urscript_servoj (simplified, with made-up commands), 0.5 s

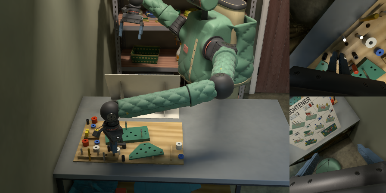R joints 139 41 -102 128 -67 67 -135, 549 -21 329, 33 27 -90, 64 -77 0, 110. L joints 109 54 -115 73 103 -84 20, 902 555 58, 0 0 -100, 6 -100 0, 8. Torso joints 445. Base. Camera 1322 1781 1140, -36 -77 -53, -90 44 -2
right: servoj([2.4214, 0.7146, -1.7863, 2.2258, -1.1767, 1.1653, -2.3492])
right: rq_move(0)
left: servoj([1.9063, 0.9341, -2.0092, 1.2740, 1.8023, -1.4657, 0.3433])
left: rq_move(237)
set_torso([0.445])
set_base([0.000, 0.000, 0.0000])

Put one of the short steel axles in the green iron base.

right: servoj([2.4223, 0.7143, -1.7854, 2.2249, -1.1753, 1.1664, -2.3496])
left: servoj([1.9814, 0.9928, -2.0120, 1.4238, 1.7951, -1.5068, 0.4336])
left: rq_move(254)
set_base([0.000, 0.000, 0.0003])
